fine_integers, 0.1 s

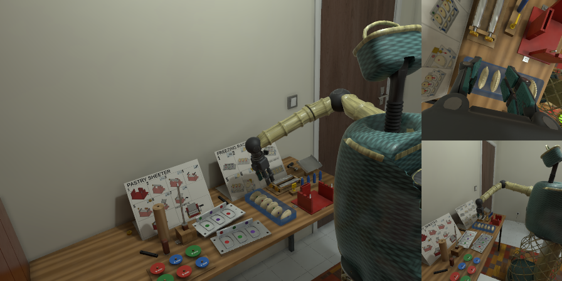R 737 -24 153, 3 -30 -95, -100 -7 -1, 52. Base. Camera -507 886 1046, 83 -41 -39, -48 -87 -11
73656,-2429,15305,21303,-19954,3447,5181,0,0,0

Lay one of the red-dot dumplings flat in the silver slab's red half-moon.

74697,-708,11318,21096,-20524,2858,5183,7,1,0
